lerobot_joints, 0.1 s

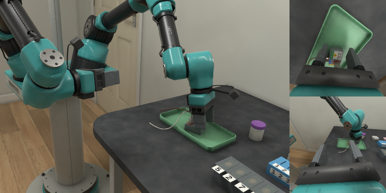R joints 7 46 80 66 83 42, 656 -144 214, -3 100 -5, 98 4 21, 60. L joints -11 61 74 -38 43 53, 808 131 49, 22 5 -97, 28 -96 1, 53. Camera 1279 -539 478, -69 60 -40, 64 77 4
{"right_j1.pos": 7.2, "right_j2.pos": 46.2, "right_j3.pos": 80.1, "right_j4.pos": 66.2, "right_j5.pos": 83.4, "right_j6.pos": 42.0, "right_grip.pos": 64, "left_j1.pos": -11.2, "left_j2.pos": 60.6, "left_j3.pos": 74.5, "left_j4.pos": -38.3, "left_j5.pos": 42.5, "left_j6.pos": 53.2, "left_grip.pos": 57}

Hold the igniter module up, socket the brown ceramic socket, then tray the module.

{"right_j1.pos": 7.2, "right_j2.pos": 46.2, "right_j3.pos": 80.1, "right_j4.pos": 66.2, "right_j5.pos": 83.4, "right_j6.pos": 42.0, "right_grip.pos": 64, "left_j1.pos": -12.7, "left_j2.pos": 57.0, "left_j3.pos": 74.4, "left_j4.pos": -35.9, "left_j5.pos": 46.2, "left_j6.pos": 51.2, "left_grip.pos": 57}
